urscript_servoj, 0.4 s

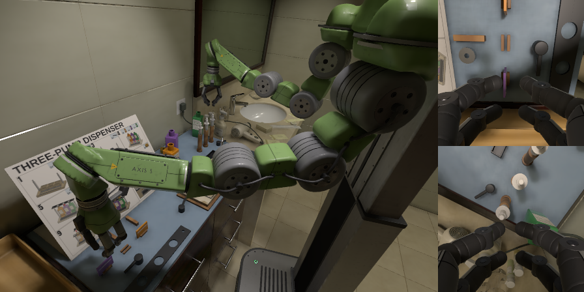R joints 25 12 77 25 119 149 80, 535 -407 239, 0 0 -100, 97 25 0, 10, tips 18 -13 147, 18 12 146, -18 12 146, -18 -13 146. L joints 18 25 43 30 42 -123 9, 605 368 118, 0 0 -100, -96 27 0, 18, tips 18 17 147, 18 -17 147, -18 -17 146, -18 17 146. Torso joints 771. Base. Camera 287 656 650, 15 -84 -52, -97 -22 8
servoj([0.4352, 0.2073, 1.3397, 0.4320, 2.0768, 2.6049, 1.3893]) # right
rq_move(235) # right
set_thumb([0.018, -0.013, 0.147]) # right
set_index([0.018, 0.012, 0.146]) # right
set_middle([-0.018, 0.012, 0.146]) # right
set_ring([-0.018, -0.013, 0.146]) # right
servoj([0.3145, 0.4436, 0.7582, 0.5288, 0.7409, -2.1446, 0.1510]) # left
rq_move(219) # left
set_thumb([0.018, 0.017, 0.147]) # left
set_index([0.018, -0.017, 0.147]) # left
set_middle([-0.018, -0.017, 0.146]) # left
set_ring([-0.018, 0.017, 0.146]) # left
set_torso([0.771])
set_base([0.000, 0.000, 0.0000])

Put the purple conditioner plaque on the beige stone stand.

servoj([0.4361, 0.2051, 1.3434, 0.4306, 2.0754, 2.6067, 1.3869]) # right
set_index([0.018, 0.013, 0.147]) # right
set_middle([-0.018, 0.013, 0.146]) # right
servoj([0.3316, 0.5726, 0.5912, 0.4809, 0.6665, -2.0120, 0.0594]) # left
set_thumb([0.018, 0.017, 0.146]) # left
set_base([0.000, 0.000, 0.0001])
